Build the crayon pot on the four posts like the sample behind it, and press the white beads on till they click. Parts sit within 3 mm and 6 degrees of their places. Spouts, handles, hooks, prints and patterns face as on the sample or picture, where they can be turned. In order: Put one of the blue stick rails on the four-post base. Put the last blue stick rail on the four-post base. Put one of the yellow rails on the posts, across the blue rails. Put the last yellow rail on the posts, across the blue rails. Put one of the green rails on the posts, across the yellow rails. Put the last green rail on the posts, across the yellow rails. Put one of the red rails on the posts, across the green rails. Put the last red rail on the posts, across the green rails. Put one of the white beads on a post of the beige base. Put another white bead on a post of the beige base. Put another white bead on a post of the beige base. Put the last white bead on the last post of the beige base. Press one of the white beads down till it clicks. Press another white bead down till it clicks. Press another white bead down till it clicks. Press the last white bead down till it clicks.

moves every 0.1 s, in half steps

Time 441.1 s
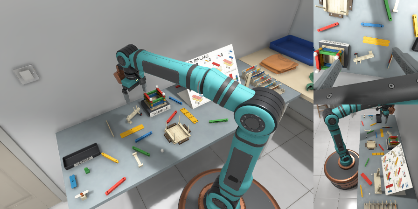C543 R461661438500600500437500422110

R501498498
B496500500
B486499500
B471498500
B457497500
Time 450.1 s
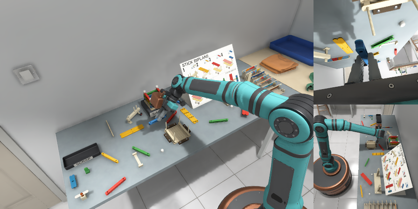C543 R486698434440571464551500414011

R619480522501508498500
R599502518501506498500
R571520511
R540530505
R518528500500502500500
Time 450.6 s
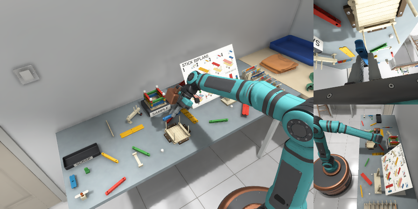C543 R504698437439572467547500412011

R507518499
hold
hold
hold
hold
R499502497
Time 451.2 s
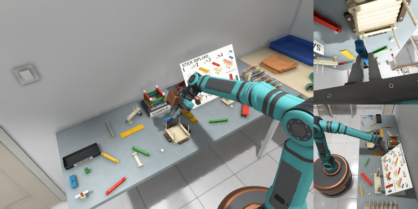C543 R505700438438572467547500412011

R498506499
R496510498
R498512499
R499512497
R501512498
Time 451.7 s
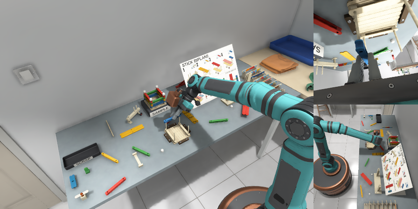C543 R505703438438571467547500412011

R501508498
hold
hold
hold
R501516498
R501536498
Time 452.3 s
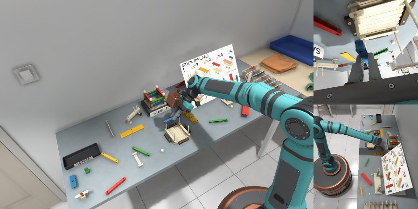C543 R505704438438572467547500412011

R501552498
R499560497
R502560496
R502558496
R502544496
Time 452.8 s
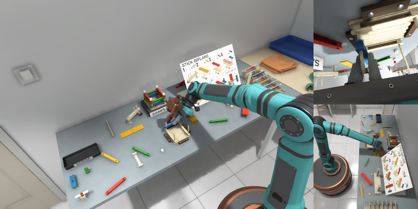C543 R505715438438571467547500412011

R501532498
hold
hold
hold
hold
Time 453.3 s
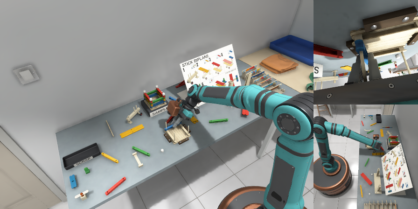C543 R505719438438572467547500412011

R499498497500500500517
hold
hold
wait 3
R501484498
R501468498
